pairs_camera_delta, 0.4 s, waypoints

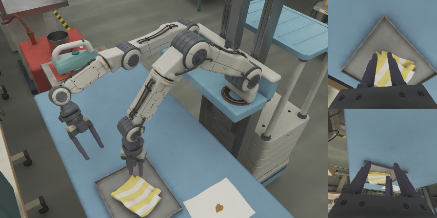R -266 159 1030, 38 84 38, 64 -54 55, 60. L -103 234 1001, 0 72 70, 99 12 -12, 26. Camera 1745, 0 -71 -70

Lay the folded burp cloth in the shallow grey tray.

R: position x=+0 y=+0 z=-1 rotation rx=-0.1 ry=+0.0 rz=+0.0 | L: position x=-1 y=+13 z=+14 rotation rx=+0.0 ry=+0.3 rz=+0.5
